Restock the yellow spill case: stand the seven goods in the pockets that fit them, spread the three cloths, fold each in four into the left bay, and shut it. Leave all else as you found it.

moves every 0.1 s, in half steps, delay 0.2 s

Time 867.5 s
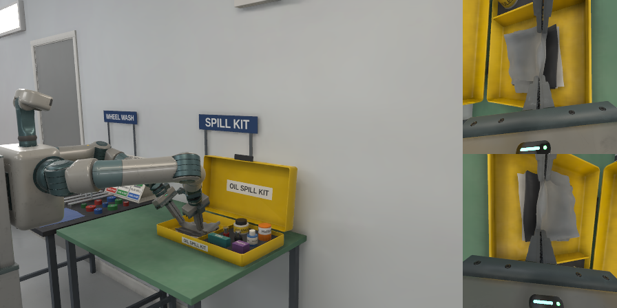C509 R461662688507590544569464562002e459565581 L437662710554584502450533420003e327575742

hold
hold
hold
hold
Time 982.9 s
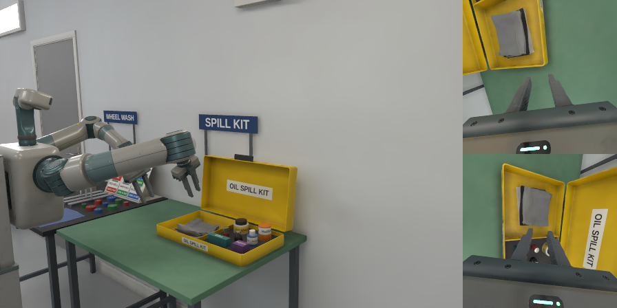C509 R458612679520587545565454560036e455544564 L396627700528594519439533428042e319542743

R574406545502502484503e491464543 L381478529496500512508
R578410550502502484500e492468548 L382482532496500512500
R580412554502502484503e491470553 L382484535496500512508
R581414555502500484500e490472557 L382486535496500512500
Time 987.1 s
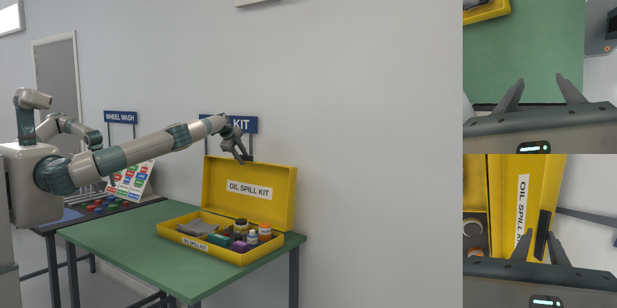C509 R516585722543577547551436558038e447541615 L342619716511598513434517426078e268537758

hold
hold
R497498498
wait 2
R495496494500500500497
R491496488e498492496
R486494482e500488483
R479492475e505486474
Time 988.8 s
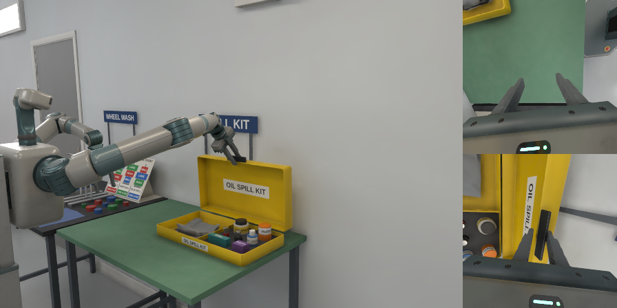C509 R506584710543577547551436557027e450535598 L342619716511598513435517426078e268537758

R450506446
R450508446499500502494
R452510447502500501500e504498448
R454512448e502498447
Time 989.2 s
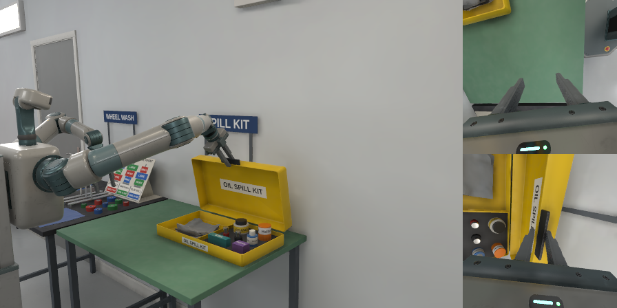C509 R498585702544576547551435557021e452534587 L342619716511598513435517426078e268537758

R455514450503500500500
R454518448501500498500
R454522448502500497500
R454524451502500497497
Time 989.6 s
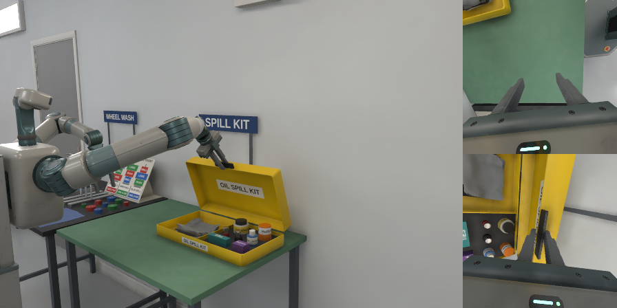C509 R491587694544576548551435556021e452534577 L342619716511598513435517426078e268537758

R456528452
R457528454501500498500
R459528458501498498500
R464526461504498498500
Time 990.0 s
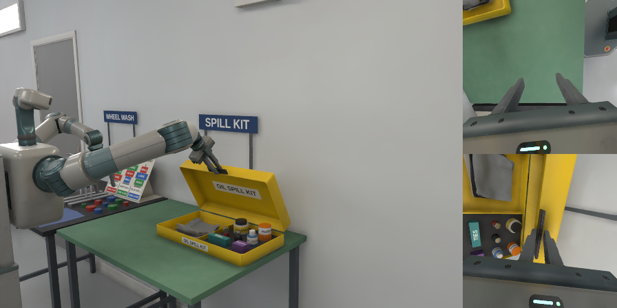C509 R484592686545574549550433555018e453536568 L342619716511598513435517426078e268537758

R469522467e501514471
R475520474504500498500
R481514481
R487510488
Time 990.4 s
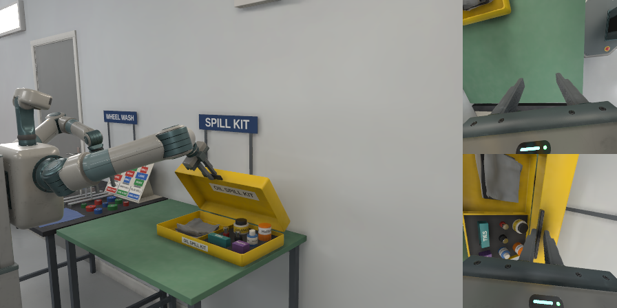C509 R478596679546573551548431554018e453539561 L342619716511598513435517426078e268537758

R492504494501500498500
hold
hold
hold
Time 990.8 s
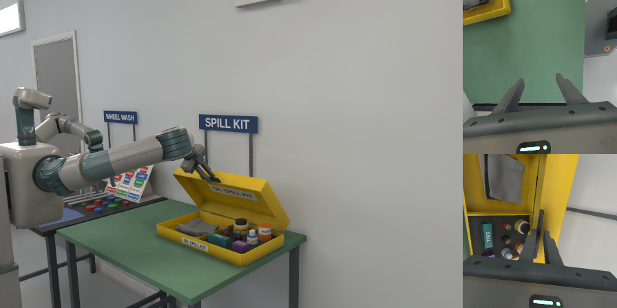C509 R476598678547572552548430554018e453541558 L342619716511598513434517426078e268537758

hold
hold
hold
R499498502
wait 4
Re505518504
Re510538503
Re514552505
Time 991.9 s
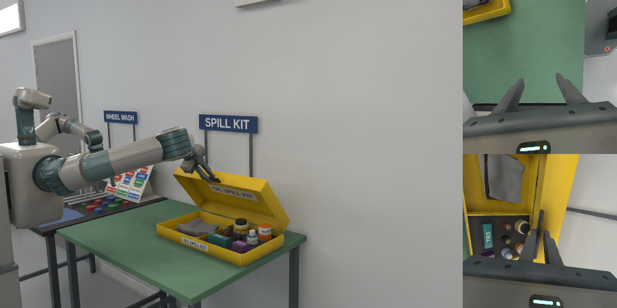C509 R477598678547572552548430554018e453541559 L342619716511598513434517426078e268537758

Re515558503
Re514560505
Re512560507
Re511560508
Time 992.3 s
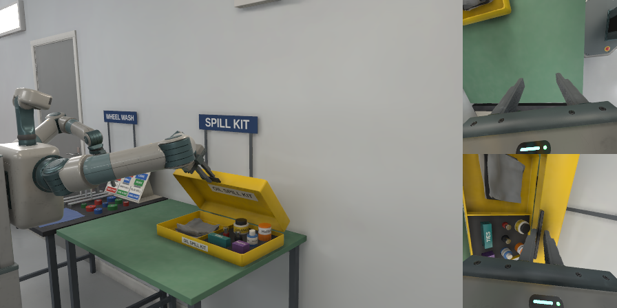C509 R477598678547572551548430554018e455547558 L342619716511598513435517426078e268537758

Re510558510
Re509560512
Re508560513
Re507560515
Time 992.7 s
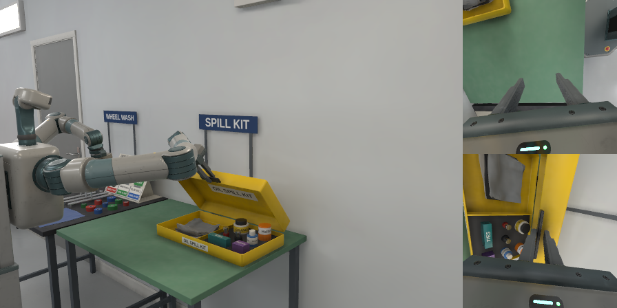C509 R477598678547572551548430554018e457557559 L342619716511598513435517426078e268537758

Re506556519
Re507556518
R497496500e502562521
Re503566522 Le501496498
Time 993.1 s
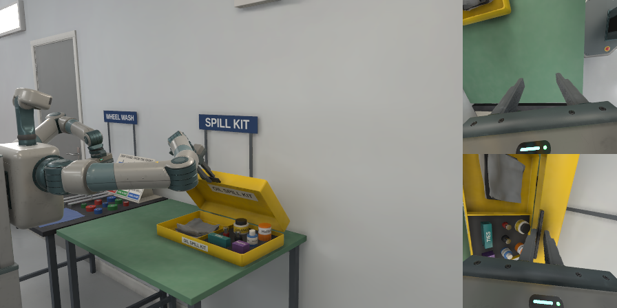C509 R477598678547572552548430554018e458566561 L342619716511598513434517426078e268537758

Re501564523
Re499562524
Re497564528
Re496566529
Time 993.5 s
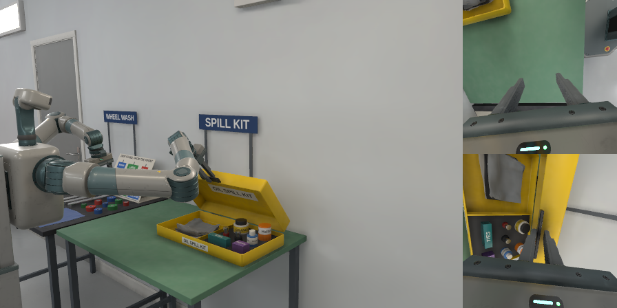C509 R477598678547572552548430554018e458576563 L342619716511598513435517426078e268536758

Re494566535
Re492568538
Re489570542
Re487570545
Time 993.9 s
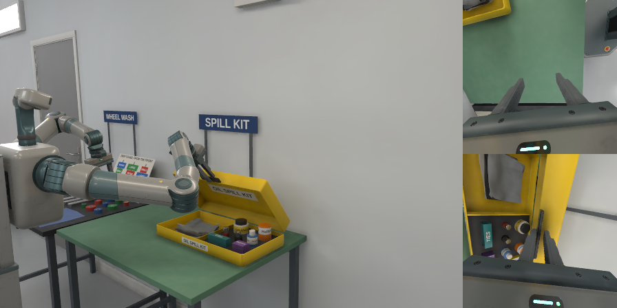C509 R476598678547572552548430554018e458586567 L342619716511598513435517426078e268536758

Re483572550
Re482570551
R497500500
R495502496
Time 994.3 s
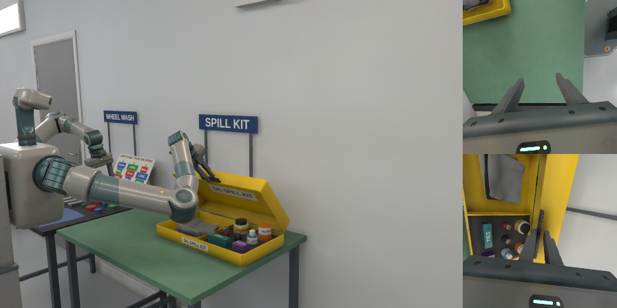C509 R476598678547572552548430554018e456597574 L342619716511598513435517426078e268536758

R492504494501500498500
R488506489502500497500
R485512484504500495500
R481516481504500495500
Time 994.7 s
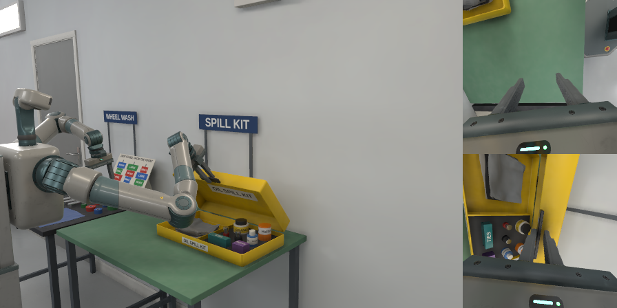C509 R476599677547572552548430553018e454603577 L342619716511598513434517426078e268536758

R479522477505500496500
R476526475506500495500
R473532470506500495500
R471536469508500493500
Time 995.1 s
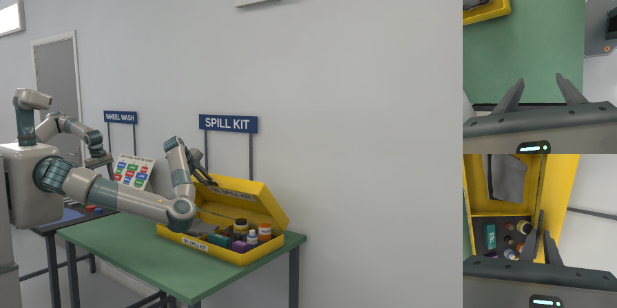C509 R473602674548569554546428552018e453606573 L342619716511598513434517426078e268536758

R469540467508500493500
R471544469509500492500
R471546469509500492500
R473548470512500491500
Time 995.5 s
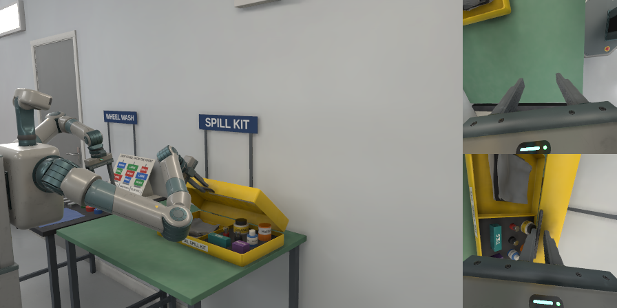C509 R469608669551565556543424548018e451610563 L342619716511598513435517426078e268536758

R473548470512500491500
R473548473512500491500e465542437
R475548474510500490500e462546444
R476550475510500490500e459544445
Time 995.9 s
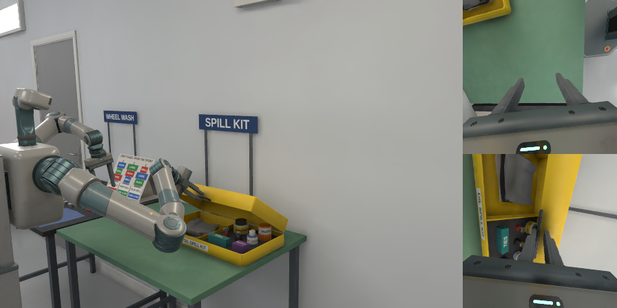C509 R465617664554559560539419544018e447615552 L342619716511598513435517426078e268536758

R476552475511500488500
R478552476511500488500
R478544486512498491500e444564464
R480534493508498493500e422610495
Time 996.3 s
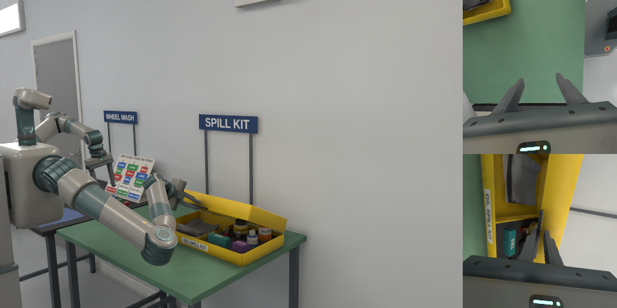C509 R461625661558552563534414538018e440622542 L342619716511598513435517426078e268536758

R485526494506498495500e388654527
R489522494505500496500e358678557
R494524488504502495500e332682580
R495528486504502495500e314670601
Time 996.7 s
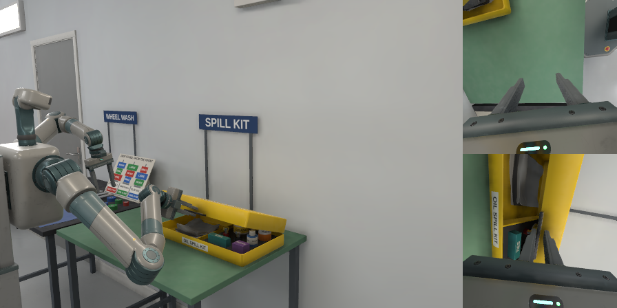C509 R459631659558546567530411535018e429636539 L342619716511598513434517426078e268536758

R493534485504504495500e311644609
R493536485504502495503e325610600
R491542486504502495500e344578574
R489548484506502495500e362554540
